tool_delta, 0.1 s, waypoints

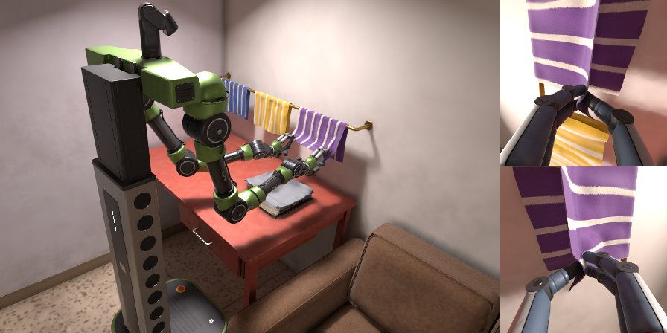R 390 701 1468, 73 -33 60, -25 -94 -21, 0, tips 0 -5 141, 12 7 145, -12 7 144. L 245 706 1645, 73 -32 60, 25 95 20, 0, tips 0 4 146, 12 -4 147, -12 -4 147. Base. Camera 1747, 2 47 88, 100 -4 0

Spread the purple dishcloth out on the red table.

R498514485501499499500t500515492i500486494m500487494 L495486485501500501500t500474484i500520489m500519490 B500499500
